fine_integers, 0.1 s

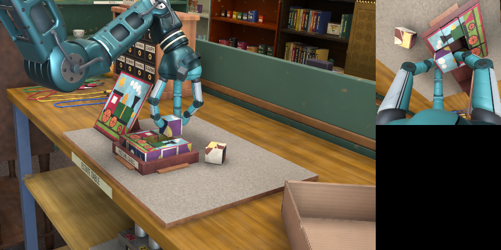R 446 210 96, 0 -1 -100, -78 63 -1, 32, tips 0 -14 152, 38 22 153, -12 7 153. Base. Camera 241 -718 406, 23 92 -33, 97 -22 4
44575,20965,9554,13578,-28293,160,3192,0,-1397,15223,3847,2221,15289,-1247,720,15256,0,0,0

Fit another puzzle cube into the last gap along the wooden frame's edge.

44528,20961,9280,13577,-28290,25,1732,0,-1245,15167,3334,1871,15189,-1189,666,15201,-1,0,-1
